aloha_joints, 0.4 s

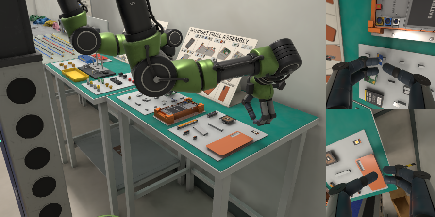R joints 26 7 92 40 -103 87, 483 -337 93, 0 0 -100, -26 -97 0, 10, tips 0 -14 129, 12 13 131, -12 13 131. L joints -13 9 82 10 -113 14, 504 106 44, 28 -6 -96, -96 -2 -28, 6, tips 0 12 130, 12 -11 130, -12 -10 130. Torso joints 735. Base. Camera -229 -817 527, 54 73 -43, 80 -60 -2
[-0.227, 0.157, 1.435, 0.167, -1.977, 0.252, 0.05, 0.000, 0.012, 0.130, 0.012, -0.011, 0.130, -0.012, -0.010, 0.130, 0.449, 0.115, 1.602, 0.707, -1.802, 1.519, 0.08, 0.000, -0.014, 0.129, 0.012, 0.013, 0.131, -0.012, 0.013, 0.131, 0.735, 0.000, 0.000, 0.000]

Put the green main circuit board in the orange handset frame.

[-0.257, 0.212, 1.355, -0.287, -1.978, -0.473, 0.04, 0.000, 0.012, 0.130, 0.012, -0.011, 0.130, -0.012, -0.010, 0.130, 0.449, 0.116, 1.602, 0.706, -1.802, 1.519, 0.08, 0.000, -0.014, 0.129, 0.012, 0.013, 0.131, -0.012, 0.013, 0.131, 0.735, 0.000, 0.000, 0.000]
